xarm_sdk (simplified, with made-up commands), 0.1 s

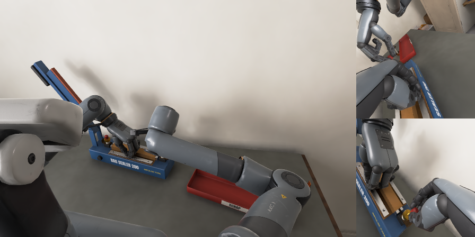R 537 12 144, 5 2 -100, 96 29 5, 5, tips 17 37 122, 25 59 124, 6 58 124, -13 42 57. L 531 151 89, 0 -4 -100, 13 99 -4, 0, tips 17 -44 121, 25 -60 124, 6 -55 122, -13 -41 58. Camera -59 -194 673, 82 19 -55, 22 -98 -2
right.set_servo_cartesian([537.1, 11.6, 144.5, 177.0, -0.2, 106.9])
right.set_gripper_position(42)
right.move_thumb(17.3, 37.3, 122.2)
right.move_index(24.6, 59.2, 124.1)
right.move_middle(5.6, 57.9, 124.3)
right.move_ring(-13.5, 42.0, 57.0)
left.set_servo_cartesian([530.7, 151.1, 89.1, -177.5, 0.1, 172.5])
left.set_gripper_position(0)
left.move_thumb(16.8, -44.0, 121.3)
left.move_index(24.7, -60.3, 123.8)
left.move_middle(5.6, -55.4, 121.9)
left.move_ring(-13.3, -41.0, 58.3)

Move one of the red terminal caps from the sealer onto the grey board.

right.set_servo_cartesian([540.1, 11.8, 151.0, 177.3, -0.3, 106.9])
right.set_gripper_position(0)
right.move_thumb(17.3, 45.4, 119.2)
right.move_index(24.2, 54.5, 122.2)
right.move_middle(5.6, 52.4, 121.8)
right.move_ring(-13.3, 42.0, 57.0)
left.set_servo_cartesian([529.8, 147.9, 71.9, -177.3, -0.5, 172.0])
left.move_thumb(21.9, -72.0, 105.9)
left.move_index(22.8, -42.4, 116.6)
left.move_middle(5.6, -46.5, 116.8)
left.move_ring(-13.3, -41.4, 57.0)
